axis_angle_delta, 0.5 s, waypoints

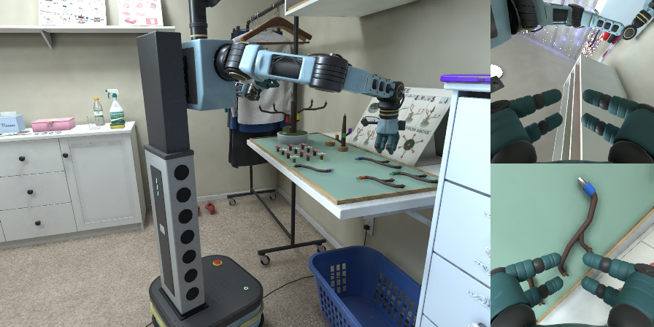R 501 -502 871, 10 1 -99, 95 31 10, 24, tips 19 -20 109, 19 20 109, -19 20 109, -19 -20 109. L 395 0 1162, -21 -88 43, 84 -39 -38, 24, tips 19 20 109, 19 -20 109, -19 -20 109, -19 20 109. Base. Camera -526 -1061 1168, 56 78 -29, 80 -59 -3

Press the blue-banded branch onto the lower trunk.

right position: -0.5 -3.3 -0.9; rotation: -0.08 0.99 -0.10 6.1; gripper: 2.4; thumb: 0.0 0.0 0.0; index: 0.0 0.0 0.0; middle: 0.0 0.0 0.0; ring: 0.0 -0.1 0.0
left position: -1.0 -0.7 0.1; rotation: 0.09 0.98 -0.19 6.8; gripper: 2.4; thumb: 0.0 0.0 0.0; index: 0.0 0.0 0.0; middle: 0.0 0.0 0.0; ring: 0.0 0.0 0.0
base: 0.0 0.0 0.0
